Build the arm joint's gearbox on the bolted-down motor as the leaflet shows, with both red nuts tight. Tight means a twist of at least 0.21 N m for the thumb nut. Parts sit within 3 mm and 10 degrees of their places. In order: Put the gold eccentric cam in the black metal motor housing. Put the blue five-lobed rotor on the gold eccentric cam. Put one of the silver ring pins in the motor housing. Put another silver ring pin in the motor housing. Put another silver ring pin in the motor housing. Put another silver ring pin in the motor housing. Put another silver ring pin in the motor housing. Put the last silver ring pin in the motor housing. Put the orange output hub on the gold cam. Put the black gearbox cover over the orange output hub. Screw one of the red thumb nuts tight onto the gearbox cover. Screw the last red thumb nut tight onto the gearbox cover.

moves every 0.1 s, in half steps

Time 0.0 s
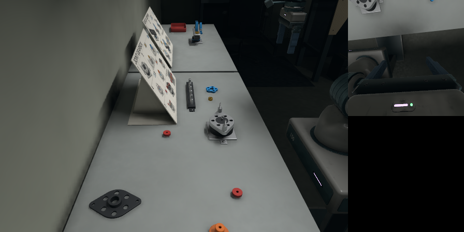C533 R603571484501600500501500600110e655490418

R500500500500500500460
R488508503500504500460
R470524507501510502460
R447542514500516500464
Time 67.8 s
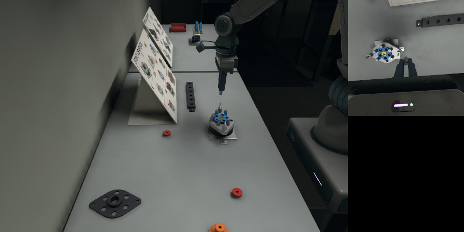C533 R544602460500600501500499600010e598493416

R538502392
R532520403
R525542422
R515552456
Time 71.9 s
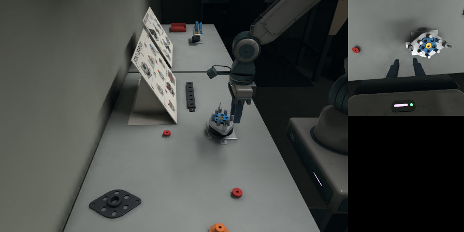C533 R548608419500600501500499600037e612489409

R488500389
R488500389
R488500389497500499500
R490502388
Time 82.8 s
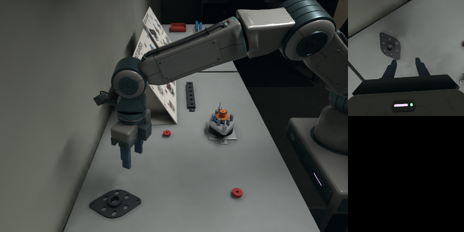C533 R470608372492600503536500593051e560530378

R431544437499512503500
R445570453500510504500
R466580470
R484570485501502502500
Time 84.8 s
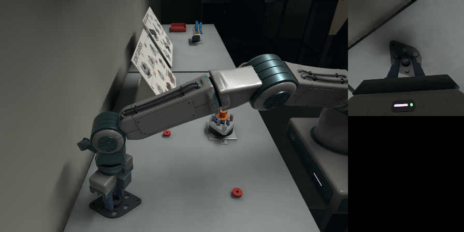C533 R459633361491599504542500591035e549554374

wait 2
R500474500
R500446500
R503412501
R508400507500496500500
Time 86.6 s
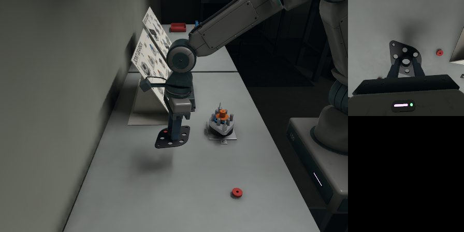C533 R500606401490599497471500596035e582502398

R581498579500460500500
R582498581500460500500
R584498580502458499500
R584498580502458499500
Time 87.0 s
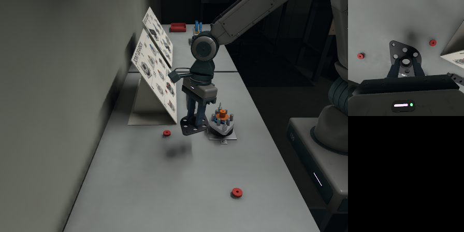C533 R517606417491599494445500583035e593496409

R583500578502458499500
R581500579500458500500
R581500579500458500500
R577502575502460499500
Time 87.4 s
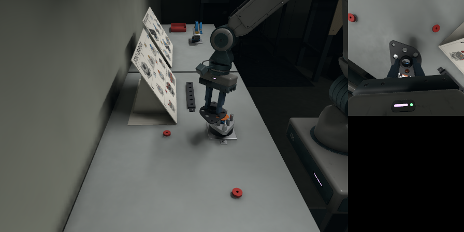C533 R533606433493599491423500564035e602492416

R558512554502470499500
R536522534501482497500
R514518516
R504508505
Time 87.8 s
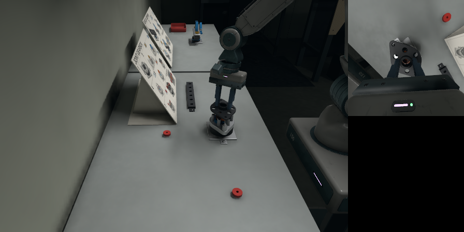C533 R542609441495599491414500551035e604491419

hold
R500500500
hold
hold
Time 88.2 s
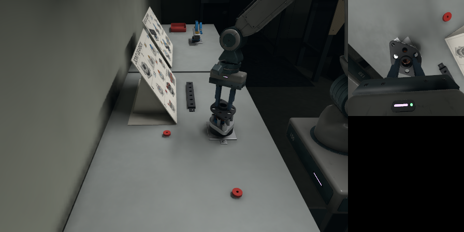C533 R542609441495599491414500551035e604491419

hold
R500504500500498500500
R500508500
R500512500
R500512500
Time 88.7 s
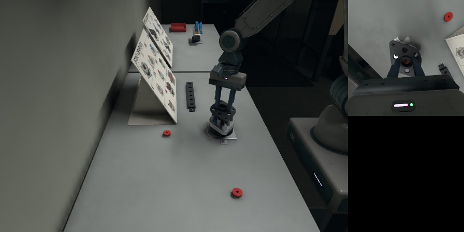C533 R542611441495599491414500551035e603492419

R500512500
R500512500
R500512500
R500512500
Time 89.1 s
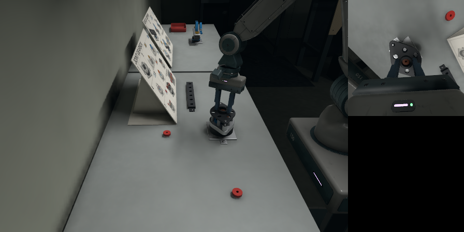C533 R542613441495599491414500551035e601492419

R500510500
R500510500
R500512500
R500512500
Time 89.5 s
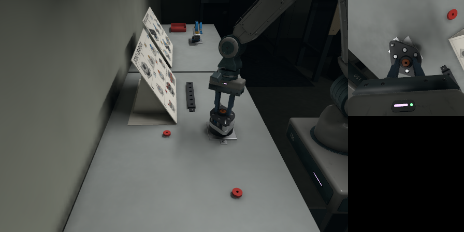C533 R542615441495599491414500551035e599493420

hold
hold
R500500500
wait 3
R500500500500500500510
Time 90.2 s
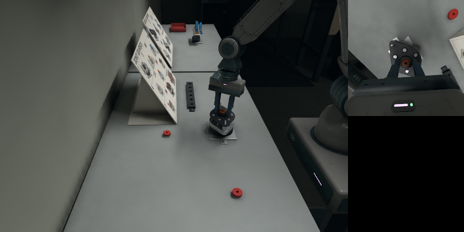C533 R542616441495599491414500551035e599493420

hold
hold
hold
R500498500
R498480501
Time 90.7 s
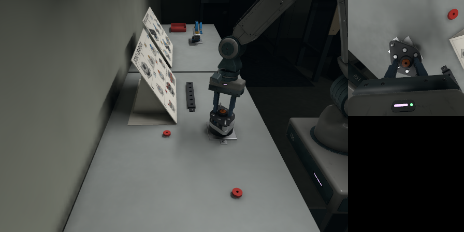C533 R542616441495599491414500551045e599493420

R494458501
R463456495503496501500
R423470492504494498500
R391488489505494496500
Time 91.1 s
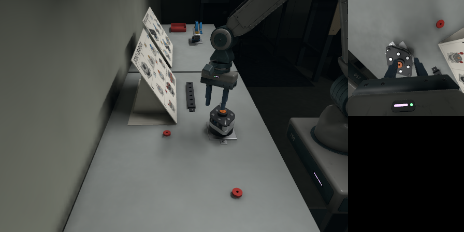C533 R532608440496600493412500548045e599493419

R384496488505494496500
R384500488505492497500
R384502488505492497500
R387514489505494497500
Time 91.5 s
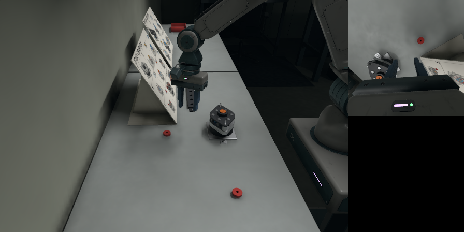C533 R508608438499600496410501544045e582501417

R391530489506494499500
R414560491506494499500
R440584495
R469584499e447550496
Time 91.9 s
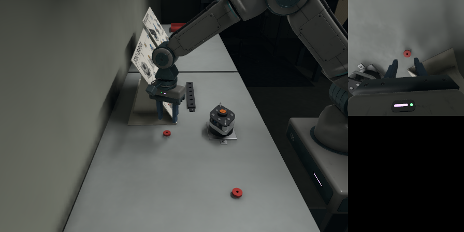C533 R492621436501600500409501541045e566514417

R487566501
R497538499
hold
R501502502
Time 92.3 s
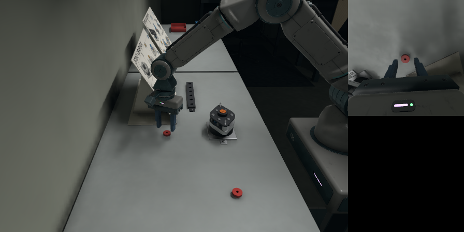C533 R491628436500600500409500541045e561519416

hold
hold
R502514499
R504526500
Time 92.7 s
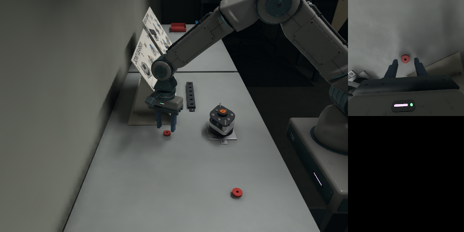C533 R492629436500600500409500541045e561519416

R504532500
R501526502
R500516500
R500508500
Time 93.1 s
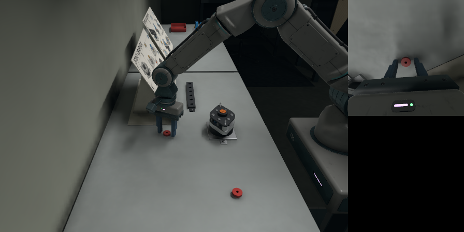C533 R492634436500600500409500541045e559521417

R500502500
hold
R500500500500500500460
R500500500500500500460
R500500500500500500460
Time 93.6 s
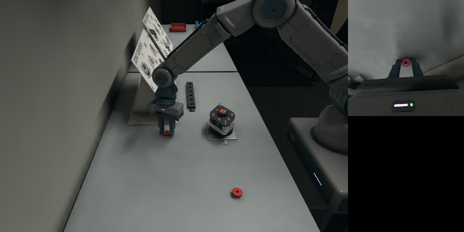C533 R492634436500600500409500541026e559521417

R500500500500500500490
R500500500500500500490
R500500500500500500490
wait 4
R500476500
R501450502
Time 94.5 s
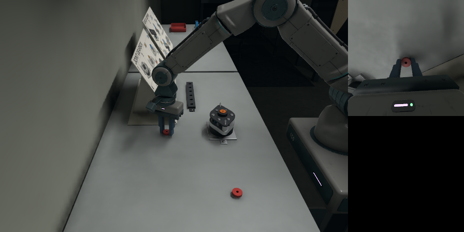C533 R492632436500600500409500541026e559521417

R501418502
R508402503500496500500
R527400510500484500500
R550412518500470500500
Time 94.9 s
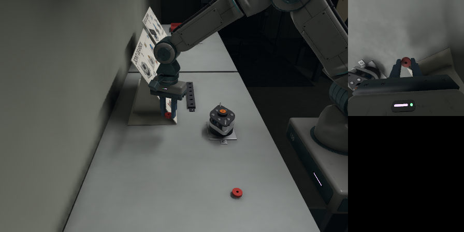C533 R495613437499600500406499535026e568512417

R573442530500458500500
R591470535502448499500
R601490541502442499500
R603496540502440499500
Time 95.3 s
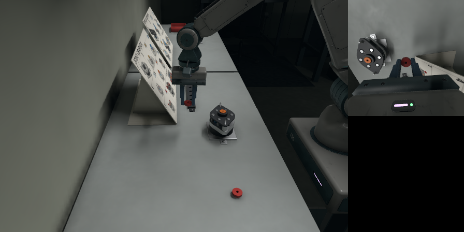C533 R514607445499600500400499499026e582501421

R603498542500442500500
R603500540499442498500
R602500539501442497500
R594504536502444499500
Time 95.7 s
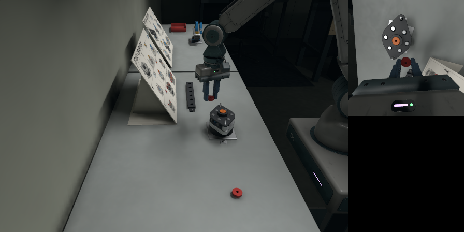C533 R534607453500600500409500459026e596495425

R570514527500460500500
R542522518500476500500
R517518508
R505508502500496500500
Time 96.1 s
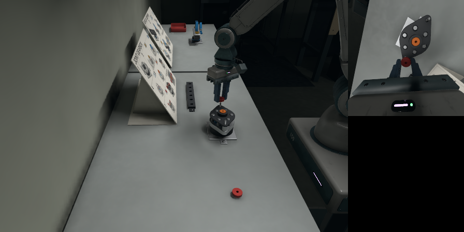C533 R542610456500600500416500445026e601493426

hold
hold
hold
R500502500
R500506500
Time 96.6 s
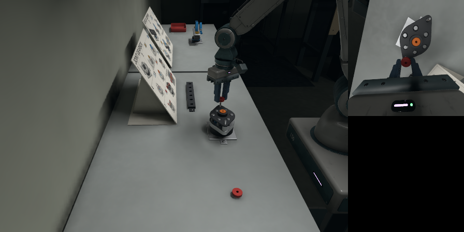C533 R542611456500600500416500445026e601493427

R501510502
R502510499
R502512499e489502496
R500512500
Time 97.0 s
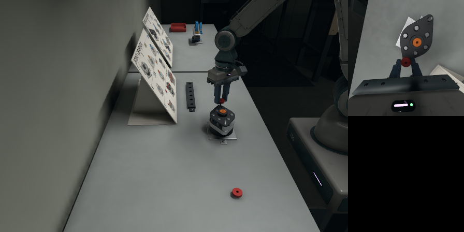C533 R542613456500600500416500445026e600494427

R498512501
R501510502
R500508500
hold
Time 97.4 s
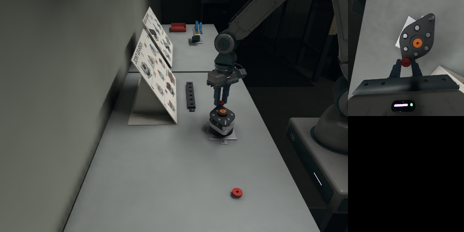C533 R542615456500600500416500445026e598494427

hold
R501504502500544500500
R501504502500590500500
R501504502499614498500
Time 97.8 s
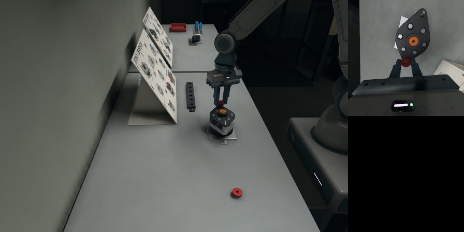C533 R542615456500600500404500471026e598494426

R500504500499616498500
R500504500499616498500
R500504500500616500500
R498504501500616500500
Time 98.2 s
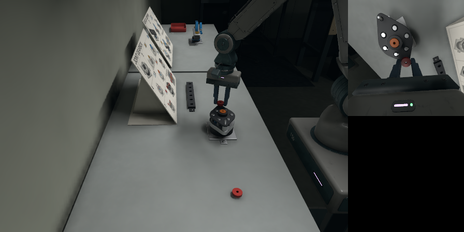C533 R542615456500600500412500548026e596494423

R498504501499616498500
R499504503499616498500
R499504503500616500500e484506474
R499504503500618500500
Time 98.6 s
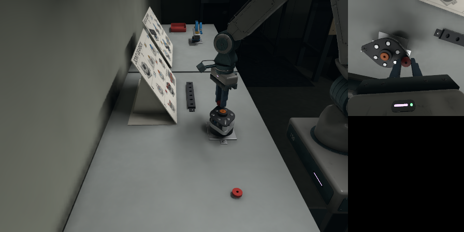C533 R543615456500600500473500596026e594495419

R499504503500618500500
R499504503500616500500
R499504503500616500500
R499504503500616500500
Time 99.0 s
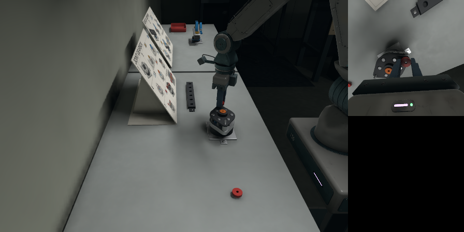C533 R542615456500600500551500586026e591496414

R499506503500618500500
R499506503500616500500e476512467
R500506504500616500500
R500506504500616500500
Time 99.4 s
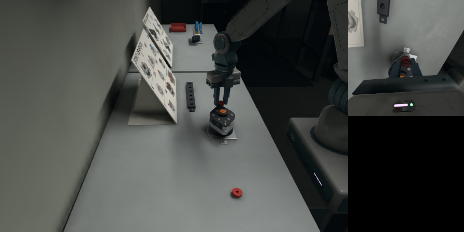C533 R542615456500600500597500523026e588498408

R500506504500618500500
R500506504500618500500
R500506504500616500500e469524457
R502506504502616499500
